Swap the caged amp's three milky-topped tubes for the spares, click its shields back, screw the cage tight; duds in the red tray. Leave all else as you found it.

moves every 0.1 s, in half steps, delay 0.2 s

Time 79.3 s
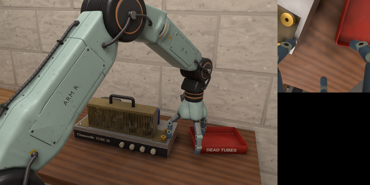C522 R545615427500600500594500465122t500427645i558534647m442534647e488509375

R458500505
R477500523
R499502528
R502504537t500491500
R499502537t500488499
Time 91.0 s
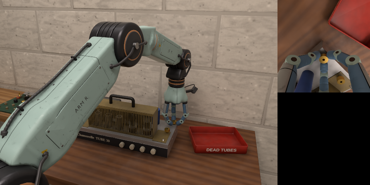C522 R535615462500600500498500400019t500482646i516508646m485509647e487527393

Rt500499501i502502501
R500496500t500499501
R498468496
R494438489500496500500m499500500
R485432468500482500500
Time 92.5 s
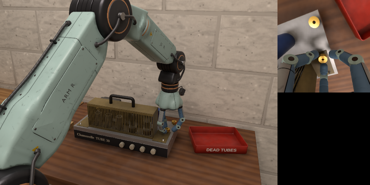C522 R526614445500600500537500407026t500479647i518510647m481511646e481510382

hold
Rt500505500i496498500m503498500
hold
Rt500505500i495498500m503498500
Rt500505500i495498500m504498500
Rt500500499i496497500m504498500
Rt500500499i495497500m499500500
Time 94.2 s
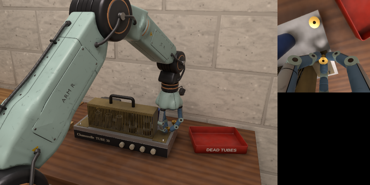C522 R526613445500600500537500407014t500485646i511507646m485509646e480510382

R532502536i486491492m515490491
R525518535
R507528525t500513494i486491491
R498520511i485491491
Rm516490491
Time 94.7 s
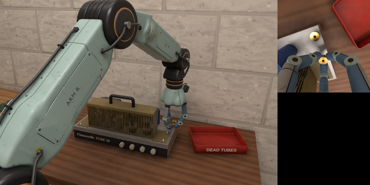C522 R531614451500600500537500407014t500485646i512507646m486509646e484517387

hold
Rt500514493i484491490m516489490
Rt500511495i488493493m513491493
Rt500504499i496498498m504497498
Rt500499500i501500500m499501500
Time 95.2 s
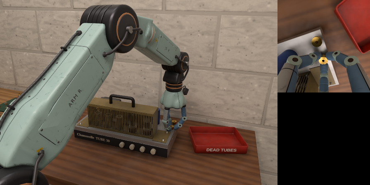C522 R531616452500600500537500407014t500485646i512507646m486509646e484517387

Rt500497500i503502500m497502500
Rt500495500i504502500m496502500
Rt500488500i511506500m490505500
Rt500490499i509505500m493503500
hold
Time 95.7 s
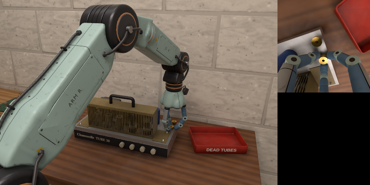C522 R531616452500600500537500407020t500482647i514508646m483511646e484517387

Rt500499500m496502501
hold
R500494500
R497466500500496500500m496503502
R492432500500488500500
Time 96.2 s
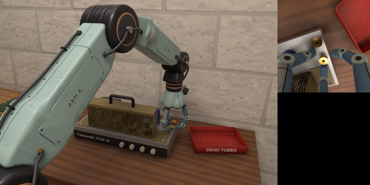C522 R531615452500600500537500407036t500473647i523513646m478512646e484517387

R479408500500470500500m500500501
R467400500500450500500m501499499
R456412501500436500500m502499499
R452432503500430500500
R451450501497428500500
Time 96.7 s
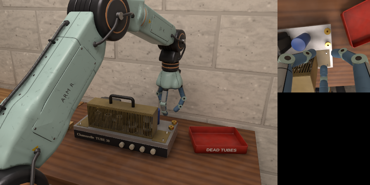C522 R526595452501600500561500421038t500473647i523513646m476514647e479510383

R452458500497426500500
R453466501500426500500
R452472503500428500500
R452478503499428501500
R452482503499428501500
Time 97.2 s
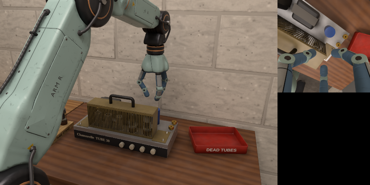C522 R513582452501600500597499477038t500473647i523513646m476514647e471502378

R453482501500428500500
R452484500500426500500
R453484501500428500500
R452488503500428500500
R452488503500428500500
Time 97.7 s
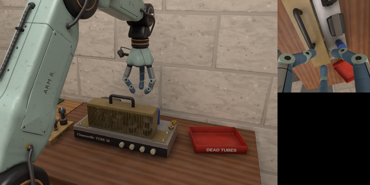C522 R498577453501600500587499550038t500473647i523513646m477514647e464498374

R452494500499428501500
R456512501499432501500
R463530502500442500500
R477552501500464500500
R492564500
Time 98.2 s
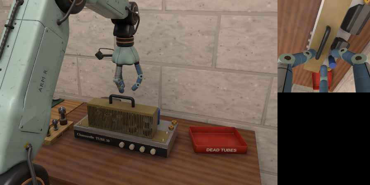C522 R487578453500600500544500590038t500473647i523513646m477514647e460496372

R497552497
R498528493500500500500
hold
R500502497
hold
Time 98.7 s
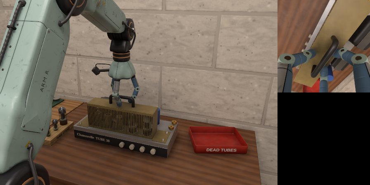C522 R485589453500600500534500594038t500473647i523513646m477514647e460497374

hold
Rt500505500i496498500m504497500
hold
Rt500505500i496498500m504497500
Rt500505500i496498500m504498500
Rt500505500i496498500m504498500
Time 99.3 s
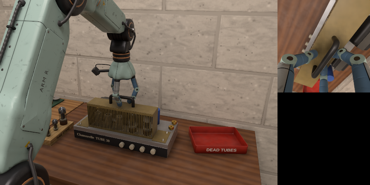C522 R485589452500600500535500594029t500478647i520512646m480511647e460497374

Rt500505500i496498500m504498500
Rt500505500i496498500m504498500
Rt500505500i496498500m504497500
Rt500505500i496497500m504497500
Rt500505500i496497500m505497500
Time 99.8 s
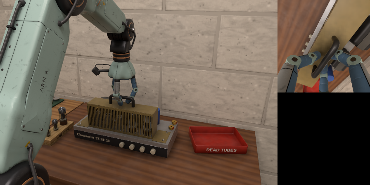C522 R485589452500600500535500594016t500486647i515509646m486508647e460497374

Rt500505500i496497500m505498500
Rt500505500i496498500m505498500
Rt500505500i496498500m505497500
Rt500504500i495498500m505497500
Ri495497500
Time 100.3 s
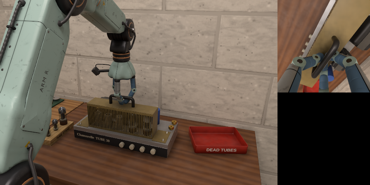C522 R485589452500600500535500594002t500493647i509505647m492505647e460497374

R500494500i498499499m503498498
R500488500t500508496i492495495m510494494
R500476500t500514493i486491491m516490490
R500460500t500517491i482489488m519488487
R499440499
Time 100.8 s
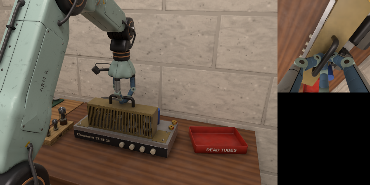C522 R485588452500600500535500594000t500493648i507505647m494505647e460497374

R498422496
R495420485t500516491
R490428469
R483440453
R477454439
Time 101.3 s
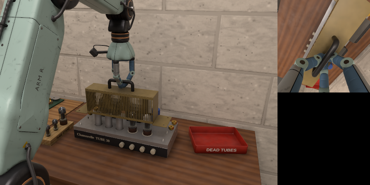C522 R484571451500600500535500594000t500494648i506504647m495504647e458494369

R471478424
R470506417
R471530421
R473548428
R480566442
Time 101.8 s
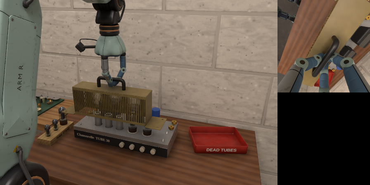C522 R477566432500600501534499594000t500494648i506505647m495504647e452486351

R485580457
R490586472
R493588483
R497580492
R500572497
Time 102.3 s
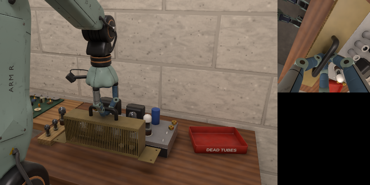C522 R472587419500600500535500594000t500494648i506505647m495504647e450484344

R501556499
R500540500
R500524500
R499512499
R499506499
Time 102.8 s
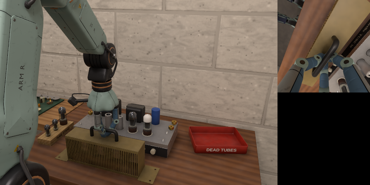C522 R472603419500600500535500594000t500495648i506504647m495504647e453486352

Rt500513492i485491490m516490489
R500504500
Rm516489489
Rt500514491i484490488m518488487
R500498500
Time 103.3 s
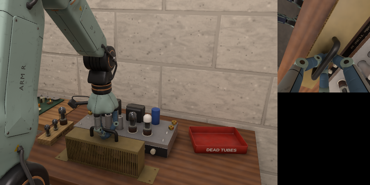C522 R472605419500600500534500594000t500495647i506504647m495504647e453486354

hold
Ri484490489
hold
R500502500
Rt500508494i490493492m511492491
Rt500492498i504502498m496501497
Rt500479500i517510500m483510500
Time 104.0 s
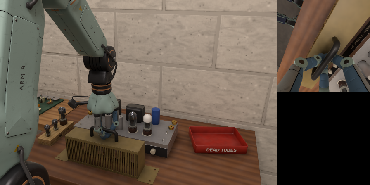C522 R472605419500600500534500594000t500494647i506504646m495504647e453486354

Rt500478501i519512502m481512501
Rt500484501i515509502
Rt500494500m492504501
Rm497501500
R500498500
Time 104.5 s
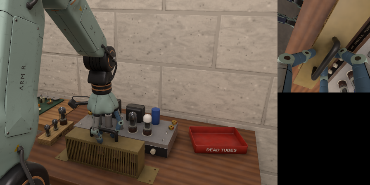C522 R472605419500600500534500594040t500471647i524514647m477514647e453486354

R500470500
R503434500
R525424517500496500500
R556436539500488500500
R567462549500464500500
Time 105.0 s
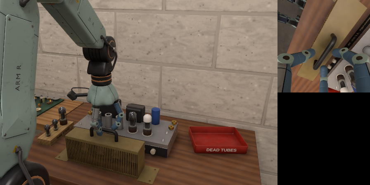C522 R473595419500600500534499594042t500471647i525515647m475514647e452485350

R564478546500438500500
R556486539499426499500
R555488538500424497500
R553490539501422499500
R555492541501424499500
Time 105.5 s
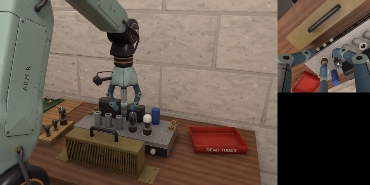C522 R489587431500600500487500599042t500471647i525515647m475514647e456488357

R564498546499438499500
R572510551499458499500
R555546541501476499500
R525584520
R504586504
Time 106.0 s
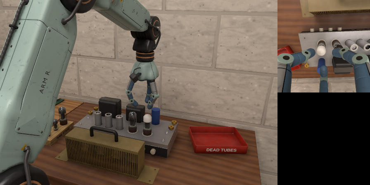C522 R507590443499600499436500577042t500471647i525515647m475514647e467497372

R500564500
R499536499
hold
hold
hold
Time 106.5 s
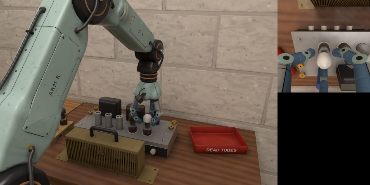C522 R508604444500600500436500577042t500471647i525515647m475514647e470501376

R500500500
hold
Rt500504500i497498500m503498500
Rt500505500i495497500m504497500
Rt500505500m504497500
Rt500505500i495497500m505497500
Rt500505500i495497500m505498500
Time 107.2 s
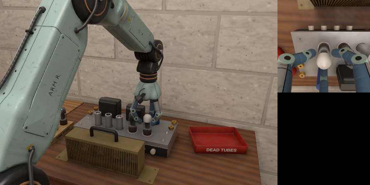C522 R508604444500600500436500577037t500474647i523513647m477513647e470501376

Rt500505500i495497500m505498500
Rt500500499i500500499m505497500
Rt500512495i485491492m514492493
Rt500525486i468481477m530483478
Rt500528484i465480474m533481474
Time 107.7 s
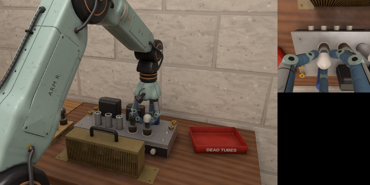C522 R508604444500600500436500577026t500479646i519511647m483510647e470501376

Rm531482475
Ri467479475m531483476
R500498500
R500496500
R500494500
R500484500t500528484i465478472m533482474
R500470500t500531481i462476467m536480469
R504452498t500531480i461476466m537480468
R514446499t500526485i467478474m531483476
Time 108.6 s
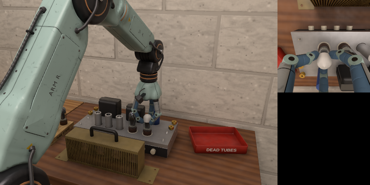C522 R508602444500600500436500577023t500481646i518511646m484509646e469500375

R551456503
R590478508500502500500t500529482i463477469m534481472
R595498507509522508500t500532479i460475464m537480467
R575508503521546513500t500535476i458473459m540478462
R557510500528560517500
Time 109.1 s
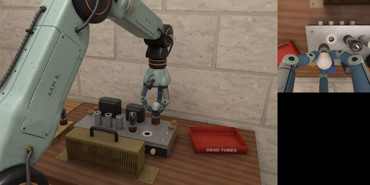C522 R518592445500600500436500577022t500481646i518511646m484509646e473501375

R549512499529566518500
R550512501529568518500
R550514501531568519500
R548514500532566518500
R549514499531566517500
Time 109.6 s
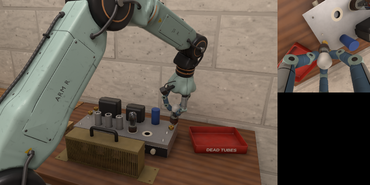C522 R535595446492596526487473595022t500481645i518511646m485509645e482504372

R548514500529566518500
R547516502529566518500
R547516502529566518500
R547516502529566518500
R544516502531564517500
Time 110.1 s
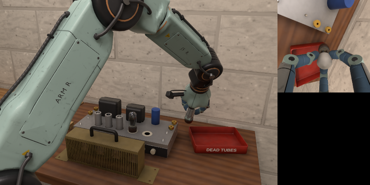C522 R548599447502584555549451572022t500481645i518511646m485509645e486503367

R546516503532566518500
R546516503531566519500
R547516504529566518500
R554518505526558515500
R566522508522548511500
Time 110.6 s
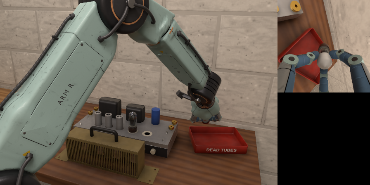C522 R563604448531567567588453507022t500481645i518511646m485509645e489505368

R580524510513530506500
R590524510
R566516508
R527506503
Rt501534477i459473460m539479464
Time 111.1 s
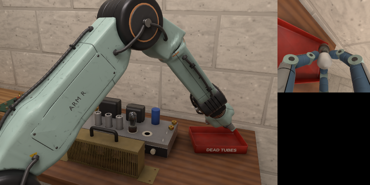C522 R584610449546562564589461475022t500481645i518511646m485509645e499516372

R497496503501500499500t501529482i463475468m534482472
Rt501525486i467477474m530485478
Rt501525486
Rt501526486
hold
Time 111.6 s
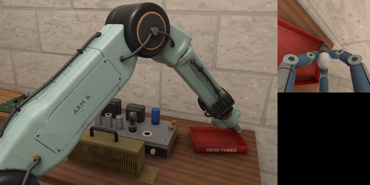C522 R585610450546561564588460475022t500481645i518510646m485509645e499516373

R500508500
R500532500
R501548501
R501546501
R500530500
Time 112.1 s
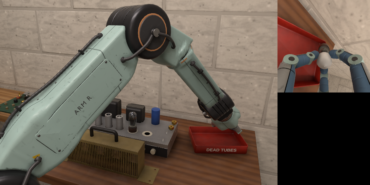C522 R585613450546561564588460475023t500481646i519510646m485509645e500518373

R499516499t501526485i466478473m529484478
hold
hold
Rt501523488i470481478m526486483
Rt500510496i486491493m512494494
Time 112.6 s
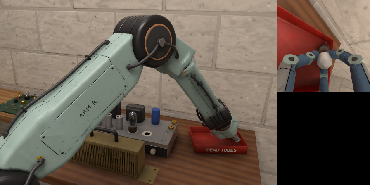C522 R585620450546561564588460475023t500480646i519510647m485509646e503522375

Rt500499500i501500500m499500500
Rt500497500i502501500m498501500
Rt500496500i503502500m496502500
Rt500493500i505503499m492505500
Rt500493500
Ri503502500
R500498500t500499500
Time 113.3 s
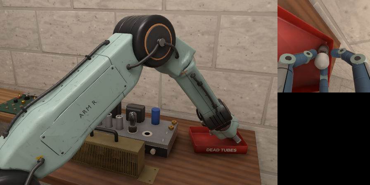C522 R585620450546561564588460475036t500473646i524513646m479513646e503522375

R497470500
R493434502501498499500
R465416506501488496500
R433418510498476493500
R409436512495468493500
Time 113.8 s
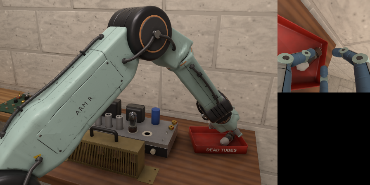C522 R583611450545561565588460476042t500471646i526514647m475515646e500518373

R399452514494464498500
R398466516493462499500
R396474517491460498500
R398480519491460498500
R396484517490460499500
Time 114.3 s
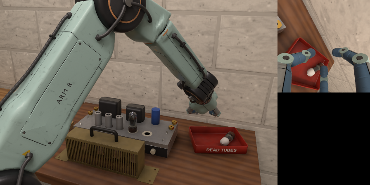C522 R558596454527562574589455506042t500471646i526514647m475515646e487504368

R396488517489458498500
R396488517489456498500
R398490519489456498500
R398492519487456497500
R396492520486456495500
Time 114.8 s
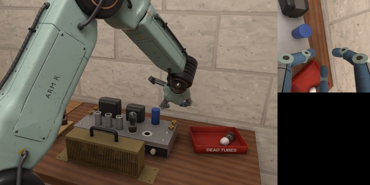C522 R529592459501569573579455542042t500471646i526514647m475515646e478498365

R398494519486456495500
R398494519485454492500
R396494520485454492500
R396496520485454492500
R396496520485454490500
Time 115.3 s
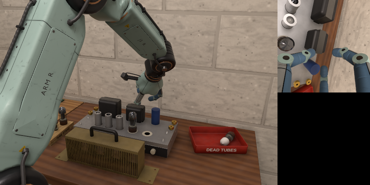C522 R498590464476579556548459578042t500471646i526514647m475515646e469496368

R398496519485454487500
R395498519485452484500
R396500520486454482500
R396500520486456482500
R395502519488456481500
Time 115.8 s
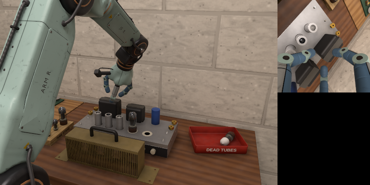C522 R472590468468588534509467594042t500471646i526514647m475515646e463497372

R395504519489456479500
R392508519490456475500
R394510520491458474500
R392518519491460474500
R393526518491462474500
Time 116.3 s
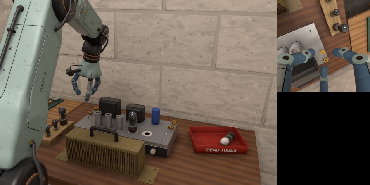C522 R441592473481598511460482590042t500471646i526514647m475515646e450502384

R409540515493468475500
R429556514492476479500
R459544507492486488500
R485518502
hold
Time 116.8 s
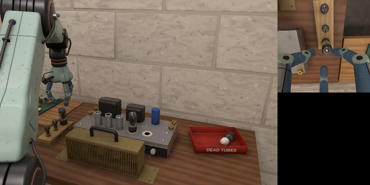C522 R421602476499600500437499578042t500471646i526514647m475515646e438511393

hold
R500524503
R499548504
R497550503
R499538501
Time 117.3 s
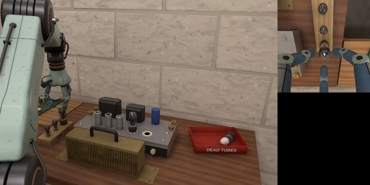C522 R420606477500600500436500577042t500471646i526514647m475515646e436513396

R500522500
hold
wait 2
Rt500504500i495498500m503498500
hold
Rt500504500i495498500m503498501
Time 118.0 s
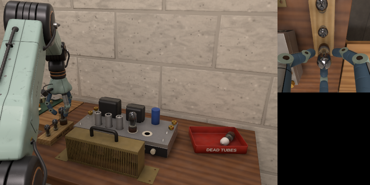C522 R420613477500600500436500577042t500471646i526514647m475515646e436516398

Rt500504501i495497500m503498501
Rt500504500i496497500m503498500
Rt500505500i495497500m505497500
Rt500506500i495497500m505497500
Rt500501499i498499499m501499499
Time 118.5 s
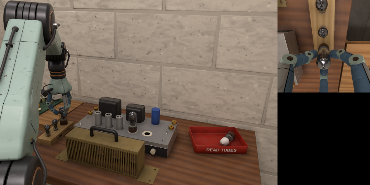C522 R420613477500600500436500577029t500477647i519511647m480512647e436516398

Rt500512494i484490491m515491492
Rt500523487i471483479m528483480
Rt500531481i464479469m536479471
Rt500528484i466481474m533481475
Rt500521489i473485482m526485483
